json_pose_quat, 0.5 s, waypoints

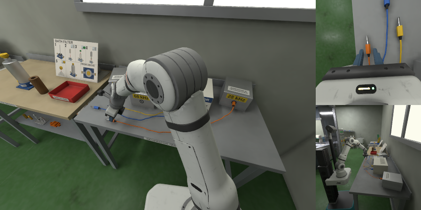R 441 464 40, 6 40 -92, 99 -14 1, 28. Base. Camera 5 159 576, 72 8 -69, 11 -99 0
{"arm": {"position": [0.441, 0.464, 0.040], "rotation": [0.132, -0.737, -0.644, -0.158], "gripper": 0.028}, "base": [0.000, 0.000, 0.000]}

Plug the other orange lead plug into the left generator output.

{"arm": {"position": [0.441, 0.470, 0.017], "rotation": [0.132, -0.737, -0.643, -0.158], "gripper": 0.029}}
